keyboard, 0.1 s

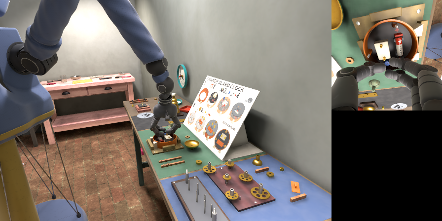R -27 439 962, -6 97 25, -100 -4 -7, 2, tips 0 -14 159, 15 15 161, -15 6 158. Base. Camera 1281, -2 32 95, 100 6 0

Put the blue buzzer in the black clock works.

> z3 thumb 0 -1 0 middle 0 1 0
